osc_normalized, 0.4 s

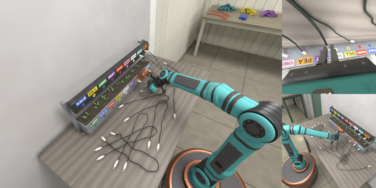R 697 -16 70, 56 41 -72, -58 81 1, 11. Camera 128 497 833, 53 -45 -72, -66 -75 -2

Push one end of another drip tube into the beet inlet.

[0.346, 0.026, -0.092, -0.011, 0.032, -0.343, 0.99]
